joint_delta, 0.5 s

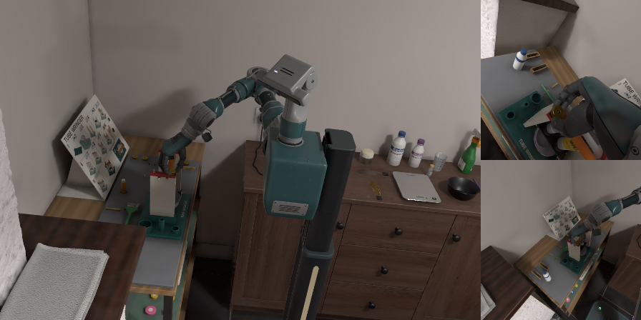R joints 121 77 -124 137 68 -53 42, 418 -176 258, 0 0 -100, 90 44 0, 18, tips 14 31 124, 24 64 125, 6 65 125, -10 40 65, -21 39 58. Torso joints 714. Base. Camera 210 1233 1194, -1 -85 -52, -99 -5 10

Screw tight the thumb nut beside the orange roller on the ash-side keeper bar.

R482461519531409407728484t504524491i498487495m499489495r500500494l500500495 B500500500
